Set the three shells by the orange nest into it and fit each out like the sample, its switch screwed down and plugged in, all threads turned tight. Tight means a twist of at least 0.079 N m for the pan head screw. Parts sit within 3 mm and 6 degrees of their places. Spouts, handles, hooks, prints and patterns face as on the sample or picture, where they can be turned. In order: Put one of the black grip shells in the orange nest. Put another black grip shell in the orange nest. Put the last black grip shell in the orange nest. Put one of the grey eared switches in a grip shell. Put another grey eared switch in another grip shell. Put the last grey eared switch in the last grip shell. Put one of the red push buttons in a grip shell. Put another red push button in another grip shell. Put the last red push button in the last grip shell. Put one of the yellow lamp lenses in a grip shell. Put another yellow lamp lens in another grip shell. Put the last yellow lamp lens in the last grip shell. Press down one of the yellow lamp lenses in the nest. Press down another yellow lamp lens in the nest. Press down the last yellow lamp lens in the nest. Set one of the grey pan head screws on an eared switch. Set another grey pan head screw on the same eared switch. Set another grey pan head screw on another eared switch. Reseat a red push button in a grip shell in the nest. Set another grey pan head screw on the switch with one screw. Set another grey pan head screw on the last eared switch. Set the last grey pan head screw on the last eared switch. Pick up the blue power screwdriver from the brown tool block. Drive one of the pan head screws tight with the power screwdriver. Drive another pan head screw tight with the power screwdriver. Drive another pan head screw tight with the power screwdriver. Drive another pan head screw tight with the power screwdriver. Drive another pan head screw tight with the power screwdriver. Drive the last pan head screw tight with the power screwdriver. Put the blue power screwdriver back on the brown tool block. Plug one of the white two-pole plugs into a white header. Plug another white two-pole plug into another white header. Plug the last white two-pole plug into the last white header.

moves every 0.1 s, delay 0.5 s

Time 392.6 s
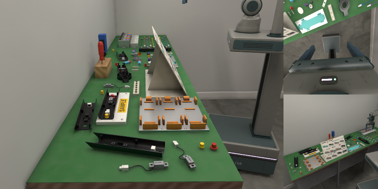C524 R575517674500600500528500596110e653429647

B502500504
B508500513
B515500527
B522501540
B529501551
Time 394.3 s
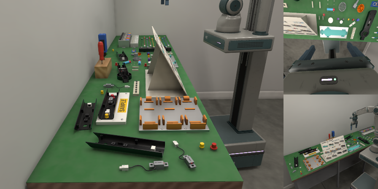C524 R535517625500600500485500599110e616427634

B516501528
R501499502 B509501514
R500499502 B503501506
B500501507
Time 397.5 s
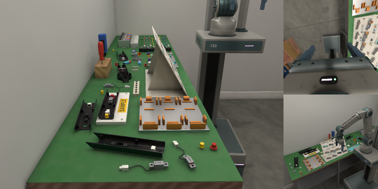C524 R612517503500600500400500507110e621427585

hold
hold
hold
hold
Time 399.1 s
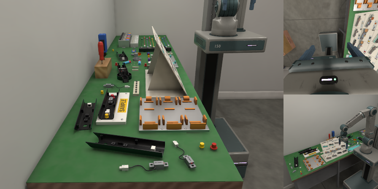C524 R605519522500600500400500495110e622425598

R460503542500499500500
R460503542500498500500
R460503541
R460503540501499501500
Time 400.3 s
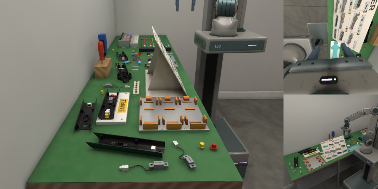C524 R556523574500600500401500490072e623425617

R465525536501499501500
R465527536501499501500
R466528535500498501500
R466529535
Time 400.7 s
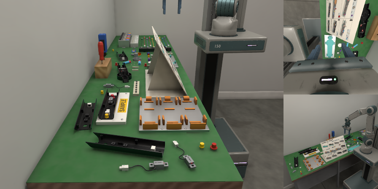C524 R541529591501600499401501488072e616425607

R466530535500499500500
R466530535501499500500
R467530535500498501500
R467530535500498501500
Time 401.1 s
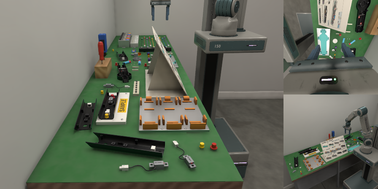C524 R526539606500600500401500487072e599429590

R467529535
R466529534
R466529534500499501500e462534518
R467529534
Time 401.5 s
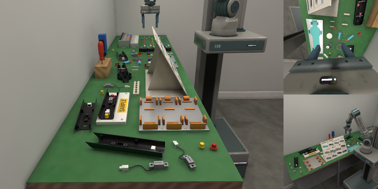C524 R512552621501600500401501485072e576440587

R467529534500499500500
R466529534500498500500
R466530535
R466529534
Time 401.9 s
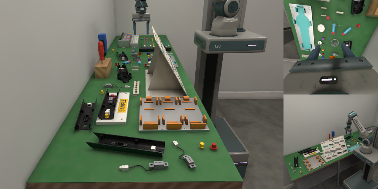C524 R498564637500600500401500483072e558452595

R466529534500499501500
R466529534
R466529534501499501500
R468528532501499501500
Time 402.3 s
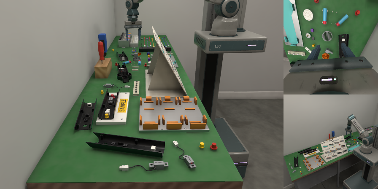C524 R485577652501600500402501481072e544468605

R477524522
R488519512
R495510503
hold
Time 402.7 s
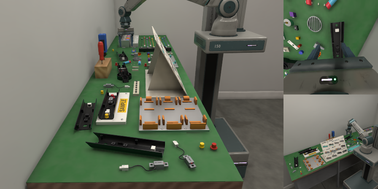C524 R471589667501600499402501480072e535488619

hold
hold
hold
R499505499
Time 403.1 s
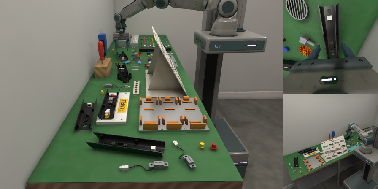C524 R463599675500600500402500479072e533508631

R498511498
R499516498
R499516499
R500514499
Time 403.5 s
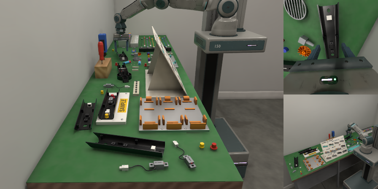C524 R463599675500600500402500479072e533509631

R500510500
R500506500499499500500
R500502500
R500500500500500500500
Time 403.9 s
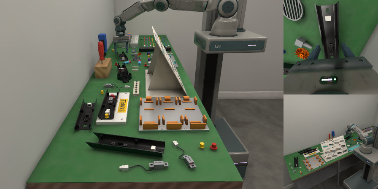C524 R462604674500600500402500479072e532512632

R500500499500500500460
R500500499500500500460
R501500500500500500460
R501500500500500500490
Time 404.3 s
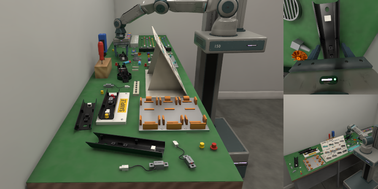C524 R462608674500600500402500479072e533516633

R500500500500500500490
R500500500500500500490
hold
hold
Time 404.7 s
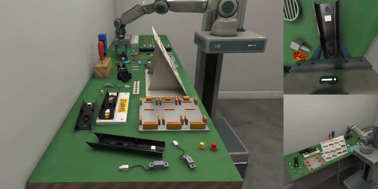C524 R462608674500600500402500479057e533516633

hold
hold
R500492500
R500483500e499489494
R499473500
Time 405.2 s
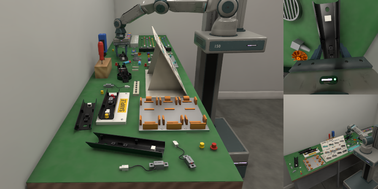C524 R462608674500600500402500479057e533516633

R501469500
R507470500
R515477500
R518484499
R517489500
R511495500
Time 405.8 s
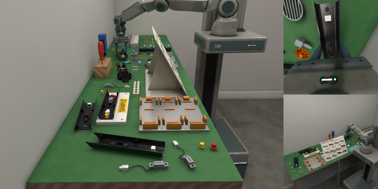C524 R462602674500600500402500479057e532512631

hold
hold
hold
hold
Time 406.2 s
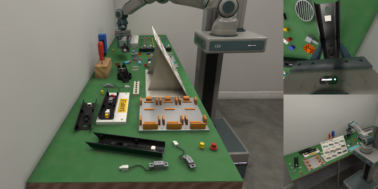C524 R467592674500600500402500479057e533499628

B505500500
B513500499
B523500498
B532500496
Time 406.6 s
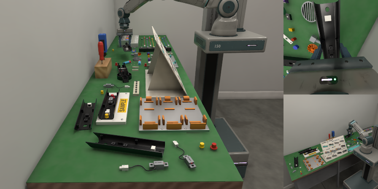C524 R470591674500600500402500479057e534496626

B540500494
B548499493
B555499493
B561499494
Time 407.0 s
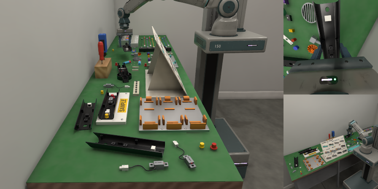C524 R470591672500600499402500479057e534496624

R500499499 B565500495
B569499494
B571499493
B573499493
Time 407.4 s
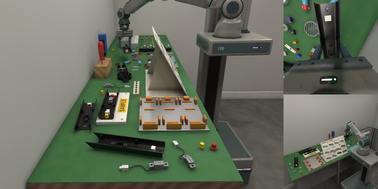C524 R471591658500600500402500480057e534496609

B572500496
B571500495
B567500494
B563499493
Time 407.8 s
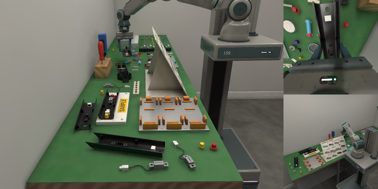C524 R472590633500600500402500481057e535496584

B558500494
B552500496
B545500497
B537500496
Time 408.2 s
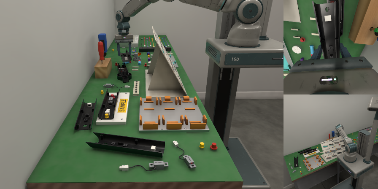C524 R472590605500600500401500483057e534496555

B528500497
B518500498
B509500499
hold
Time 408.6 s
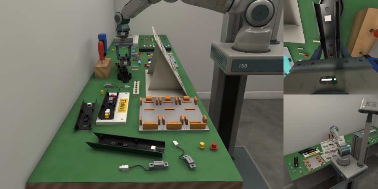C524 R473590583500600500401500485057e534496532

hold
hold
hold
R502500492 B500500500
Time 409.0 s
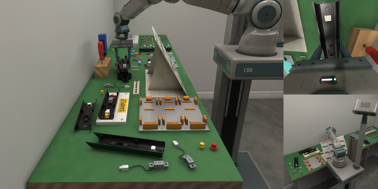C524 R473590572500600500401500486057e533496520

R504500483
R507500467
R511500454
R513500446
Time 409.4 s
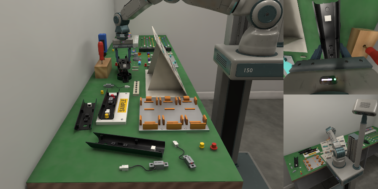C524 R473590572500600500401500486057e534496520

R513501444e504478458
R513501444e506480460
R513501443e508481462
R513501443e509483464
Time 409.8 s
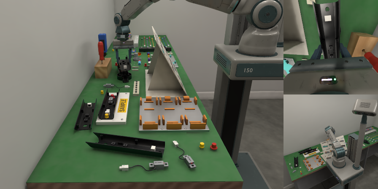C524 R474591565500600500401500486057e533491514

R513502443e510485464
R513501443e511487465
R513501443e512488465
R513501444e513490466
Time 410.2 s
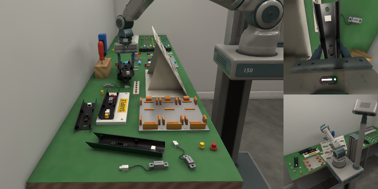C524 R479591542500600500401500486057e535481498

R513501444e514492466
R514501444
R515501443500501500500
R516501444500502500500
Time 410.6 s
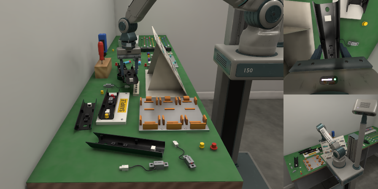C524 R484592518500600500401500486057e539474482

R517502445500504500500
R519502445500505499500e520498465
R520501445500506500500e522499464
R521501446500507500500e523499466
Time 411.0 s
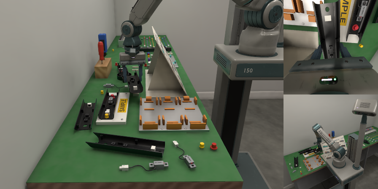C524 R490593494500600500401500486057e544471468

R521502450500508500500e522501470
R516507465500506500500e514505479
R509511482e505507489
R503508494e499505496
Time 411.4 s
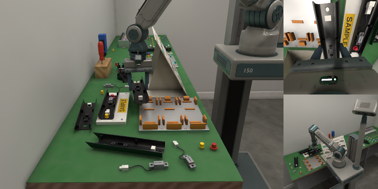C524 R496593471500600500400500491057e552469454

hold
hold
hold
R502503502499500500500
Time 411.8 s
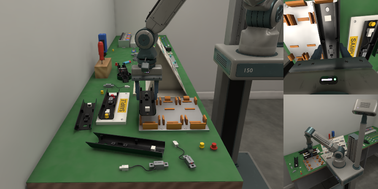C524 R504595450500600501400500501057e560469441

R503506503
R503509502
R502510501
R501511500
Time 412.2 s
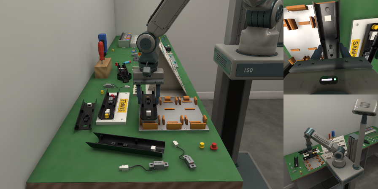C524 R505597449500600500400500501057e560471440

R500511501
R500510500
R500509500
hold
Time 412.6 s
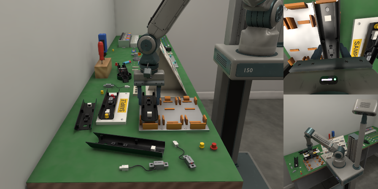C524 R506599450500600499400500501057e559471441

hold
R500502500500500500510
R500502500500500500509
hold
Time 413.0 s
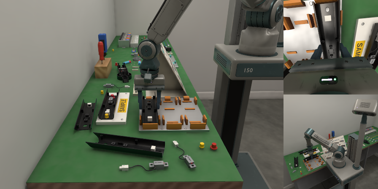C524 R506604450500600500400500501057e557474441

hold
hold
R500497500
R500494500
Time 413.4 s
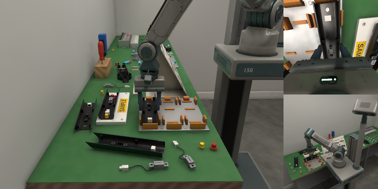C524 R506605450500600499400500501068e556475441

R501489501
R499485500
R490482499
R479483499500499501500
R464490499e492512499
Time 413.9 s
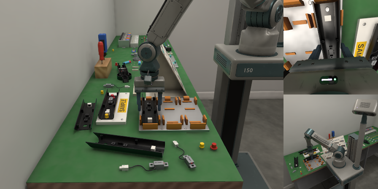C524 R506605450500600499400500501066e556475441

R453496499500498501506e484523500
R447500498500498502500
R446499498500498502500
R447499499500497502500
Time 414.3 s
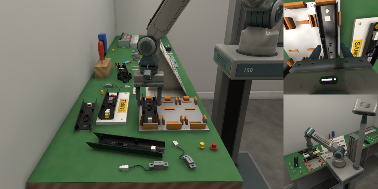C524 R504599450500600499400500501066e558471442

R447499498500497502500
R447500498500498502500
R447500498499498503500
R450500498499498503500
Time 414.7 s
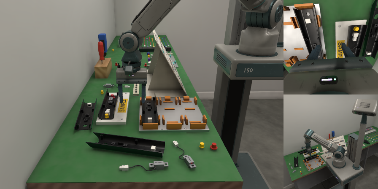C524 R486596449498600500400498499072e553479442

R455500498499498502500
R468505498500498501500
R483510499
R494509499
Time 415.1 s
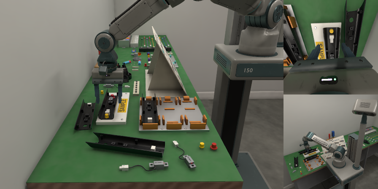C524 R464596449496600500400496495072e542493448

hold
hold
hold
R500505499500500501500
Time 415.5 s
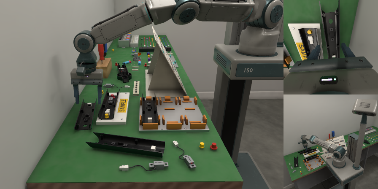C524 R446597449494600500400494493072e533513459

R500512498
R500516498
R500516499
R500514500
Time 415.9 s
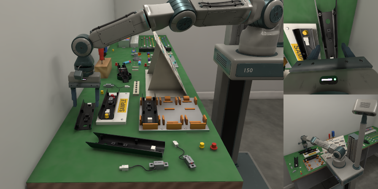C524 R445599449494600499401494492072e532517461

R501511500
R500507499
R500507499500500501460
R500507500500500501460
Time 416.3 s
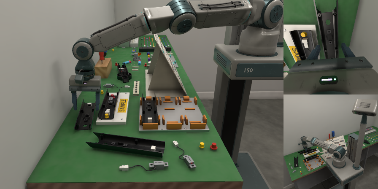C524 R445603448493600500401493492072e532520461

R499507500500500501460
R498506499500500501490
R499506500500500501490
R499506500500500501490
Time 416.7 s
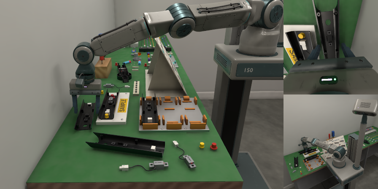C524 R445606448493600500401493492072e532524463

hold
hold
hold
hold
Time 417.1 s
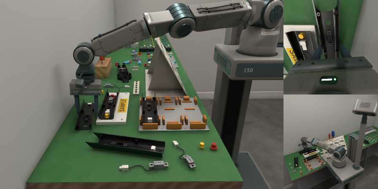C524 R445606448493600500401493492057e532523462

R499506499500500501510
R499506499500500501506
hold
hold
hold
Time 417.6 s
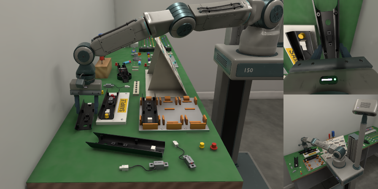C524 R445606448493600499401493492057e532523462

hold
R500500501500500500460
R500500501500500500460
R500500500500500500490
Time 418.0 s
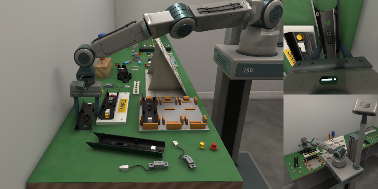C524 R445608448492600499401492492063e532523462

R501500500500500500490
R501500500500500500490
hold
hold
